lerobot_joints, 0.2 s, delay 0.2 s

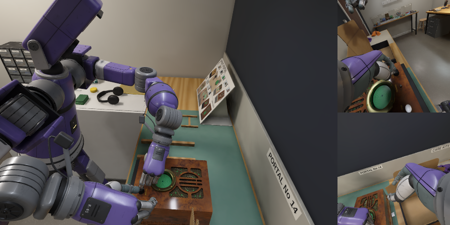R joints 141 103 -102 115 93 -60 60, 420 -390 1255, 35 62 -71, 87 -50 0, 17, tips 15 24 125, 15 69 126, 6 44 74, -10 40 66. L joints 98 -3 -87 69 112 -61 -18, 384 -222 1076, -31 0 -95, -2 100 0, 0, tips 24 -71 105, 21 -76 126, 6 -44 74, -10 -40 66. Torso joints 513. Base. Camera 483 -619 1641, -5 81 -58, 100 7 2
{"right_j1.pos": 141.2, "right_j2.pos": 102.8, "right_j3.pos": -102.3, "right_j4.pos": 115.5, "right_j5.pos": 92.8, "right_j6.pos": -60.1, "right_j7.pos": 60.0, "right_grip.pos": 18, "right_thumb_x.pos": 14.8, "right_thumb_y.pos": 23.8, "right_thumb_z.pos": 124.6, "right_index_x.pos": 15.5, "right_index_y.pos": 68.8, "right_index_z.pos": 125.7, "right_middle_x.pos": 6.3, "right_middle_y.pos": 43.6, "right_middle_z.pos": 74.2, "right_ring_x.pos": -10.0, "right_ring_y.pos": 40.4, "right_ring_z.pos": 65.8, "left_j1.pos": 97.9, "left_j2.pos": -2.9, "left_j3.pos": -87.2, "left_j4.pos": 68.7, "left_j5.pos": 111.7, "left_j6.pos": -60.7, "left_j7.pos": -18.5, "left_grip.pos": 0, "left_thumb_x.pos": 23.6, "left_thumb_y.pos": -71.2, "left_thumb_z.pos": 104.5, "left_index_x.pos": 21.5, "left_index_y.pos": -75.6, "left_index_z.pos": 125.5, "left_middle_x.pos": 5.9, "left_middle_y.pos": -44.2, "left_middle_z.pos": 74.0, "left_ring_x.pos": -9.8, "left_ring_y.pos": -40.0, "left_ring_z.pos": 65.9, "t1.pos": 513.2, "forward.pos": 0.0, "left.pos": 0.0, "turn_left.pos": 0.0}

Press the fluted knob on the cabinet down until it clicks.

{"right_j1.pos": 141.1, "right_j2.pos": 102.8, "right_j3.pos": -102.4, "right_j4.pos": 115.3, "right_j5.pos": 92.8, "right_j6.pos": -59.9, "right_j7.pos": 59.9, "right_grip.pos": 18, "right_thumb_x.pos": 15.2, "right_thumb_y.pos": 23.8, "right_thumb_z.pos": 124.7, "right_index_x.pos": 15.3, "right_index_y.pos": 69.0, "right_index_z.pos": 125.7, "right_middle_x.pos": 6.3, "right_middle_y.pos": 43.5, "right_middle_z.pos": 74.2, "right_ring_x.pos": -10.0, "right_ring_y.pos": 40.4, "right_ring_z.pos": 65.9, "left_j1.pos": 96.6, "left_j2.pos": -2.6, "left_j3.pos": -87.7, "left_j4.pos": 68.9, "left_j5.pos": 111.0, "left_j6.pos": -60.1, "left_j7.pos": -18.9, "left_grip.pos": 0, "left_thumb_x.pos": 23.6, "left_thumb_y.pos": -75.4, "left_thumb_z.pos": 100.5, "left_index_x.pos": 21.2, "left_index_y.pos": -72.7, "left_index_z.pos": 125.3, "left_middle_x.pos": 6.2, "left_middle_y.pos": -43.4, "left_middle_z.pos": 74.1, "left_ring_x.pos": -9.8, "left_ring_y.pos": -40.1, "left_ring_z.pos": 65.8, "t1.pos": 513.2, "forward.pos": 0.0, "left.pos": 0.1, "turn_left.pos": 0.0}
